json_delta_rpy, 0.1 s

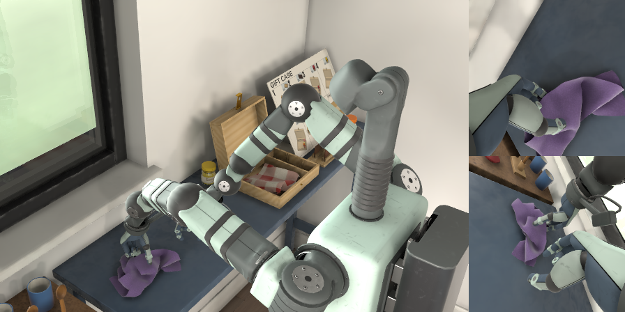R 529 -8 92, 0 1 -100, 79 61 1, 22, tips 13 15 104, 13 63 105, 5 37 62, -8 34 56. L 610 93 38, -41 3 -91, -91 6 41, 25, tips 12 -13 105, 12 -65 106, 5 -36 63, -9 -33 55. Base. Camera -266 903 1119, 49 -69 -54, -80 -60 2

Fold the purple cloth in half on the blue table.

{"left": {"grip": 0.20, "index": {"index_x": 0.0, "index_y": 1.3, "index_z": 0.0}}}
